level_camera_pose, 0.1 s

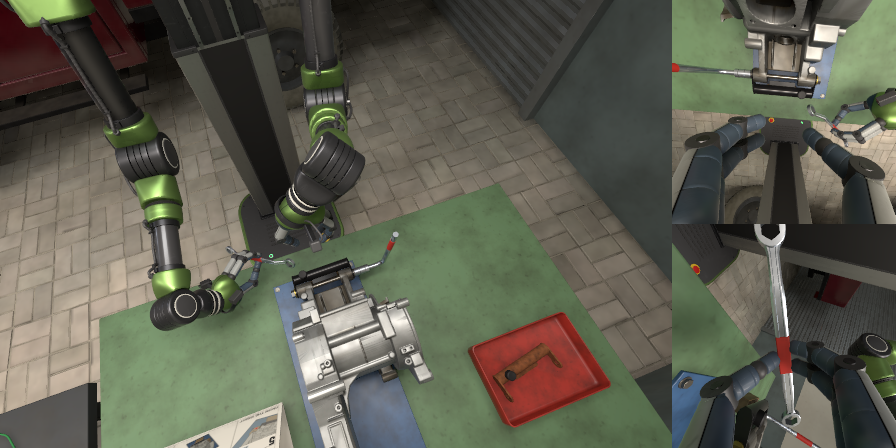R -252 800 291, 45 32 83, -20 -87 44, 8, tips 0 -12 144, 12 13 145, -12 13 146. L -90 628 278, 0 100 0, -95 0 -33, 40, tips 0 29 146, 12 -28 147, -12 -28 147. Base. Camera 1682, -4 90 44, 100 5 0
R437700323545532583480413544008t500500500i500500500m500500500 L478657319500600500405500467040t500500500i500500500m500500500 B500500500

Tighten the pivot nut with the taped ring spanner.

R437698322557517581482407532000t500509496i500493497m500493497
